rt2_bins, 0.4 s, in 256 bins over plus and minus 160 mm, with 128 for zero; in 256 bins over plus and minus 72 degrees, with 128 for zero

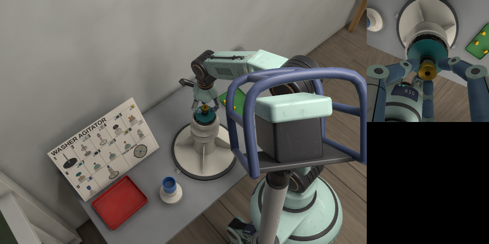R 393 10 353, 1 0 -100, -11 -99 0, 36, tips 0 -26 147, 23 13 147, -22 13 147. Base. Camera -125 540 1463, 41 -33 -85, -69 -73 -5

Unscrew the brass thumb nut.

0 128 128 128 128 128 40 195 128 130 128 126 127 128 130 127 128 128 128 128
